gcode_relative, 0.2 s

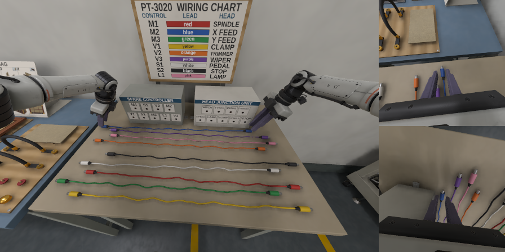R 622 -291 45, 6 34 -94, -100 -1 -7, 22. L 614 479 48, 6 50 -86, 100 1 7, 26. Base. Head 3 44. Camera 152 4 485, 72 4 -69, 5 -100 0

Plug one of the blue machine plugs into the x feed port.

T1 G91 G1 X0.0 Y0.6 Z-3.0
